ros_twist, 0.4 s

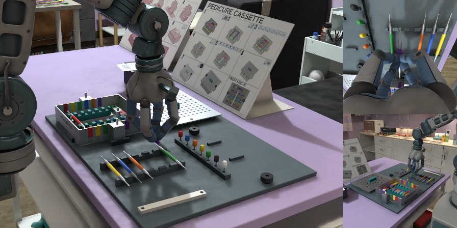R 454 -149 78, 7 0 -100, -71 70 -4, 2, tips 0 -10 155, 11 0 154, 0 10 155, -10 0 155. Base. Camera -19 -1006 544, 48 79 -39, 86 -51 2

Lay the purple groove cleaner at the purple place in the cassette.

twist: {linear: {x: -0.004, y: 0.222, z: 0.027}, angular: {x: 0.01, y: -0.47, z: 0.00}}
gripper: {position: 0.000}
thumb: {thumb_x: 0.000, thumb_y: 0.000, thumb_z: 0.000}
index: {index_x: 0.000, index_y: 0.000, index_z: 0.000}
middle: {middle_x: 0.000, middle_y: 0.000, middle_z: 0.000}
ring: {ring_x: 0.000, ring_y: 0.000, ring_z: 0.000}
cmd_vel: {linear: {x: 0.000, y: 0.000}, angular: {z: 0.000}}
